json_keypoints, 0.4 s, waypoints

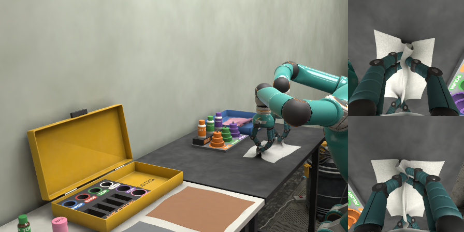R 332 154 39, 1 0 -100, -100 0 -1, 0, tips 0 -6 146, 12 7 147, -12 5 148. L 343 326 39, 1 1 -100, 100 0 1, 0, tips 0 6 144, 12 -7 146, -12 -7 145. Base. Camera -273 1893 597, 54 -81 -24, -83 -55 -3
{"right": {"points": [331.4, 153.0, 158.7, 342.2, 153.5, 38.8, 322.2, 153.5, 38.7], "thumb": [0.0, -6.3, 146.5], "index": [11.5, 6.6, 147.4], "middle": [-11.5, 4.9, 147.7]}, "left": {"points": [341.6, 325.3, 159.0, 353.0, 325.9, 39.1, 333.0, 326.0, 38.9], "thumb": [0.0, 6.1, 143.5], "index": [11.5, -7.2, 145.6], "middle": [-11.5, -7.3, 144.7]}, "base": [0.0, 0.0, 0.000]}

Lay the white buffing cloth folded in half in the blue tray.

{"right": {"points": [332.2, 152.4, 173.3, 343.0, 152.8, 53.4, 323.0, 152.8, 53.3], "thumb": [0.0, 7.2, 139.8], "index": [11.5, -3.4, 143.0], "middle": [-11.5, -7.1, 142.0]}, "left": {"points": [343.1, 325.6, 174.0, 354.5, 326.2, 54.1, 334.5, 326.3, 53.9], "thumb": [0.0, 0.8, 141.2], "index": [11.5, -1.4, 143.4], "middle": [-11.5, -3.7, 143.2]}, "base": [0.0, -0.1, 0.000]}
